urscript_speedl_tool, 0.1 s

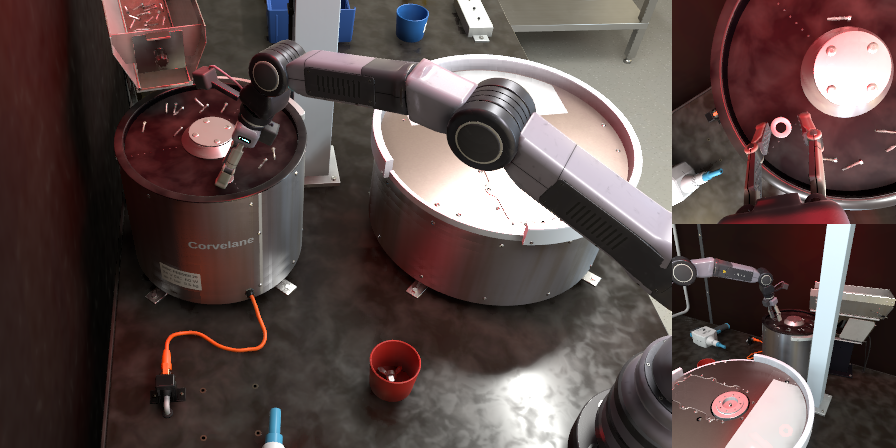R -113 760 823, -37 93 5, 14 0 99, 33. Camera 1017, 4 73 69, 100 -6 0

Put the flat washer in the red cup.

speedl(in_tool([0.008, -0.022, 0.001, 0.00, 0.00, 0.00]), a=5)
rq_move(174)
